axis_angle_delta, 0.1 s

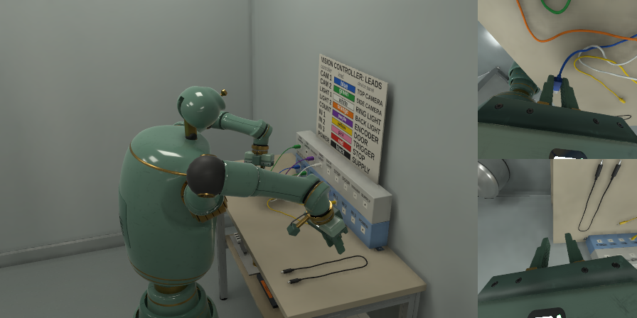R 409 -429 1017, 41 10 -90, -24 97 0, 31. L 403 224 900, -16 -22 -96, 80 -60 1, 15. Base. Camera -135 -1414 1766, 25 88 -40, 96 -28 -3

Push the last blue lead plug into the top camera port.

right position: 0.0 0.0 0.0
left position: 2.5 1.6 0.8; rotation: 0.00 0.00 1.00 16.7; gripper: 0.0
base: 0.0 0.0 0.0
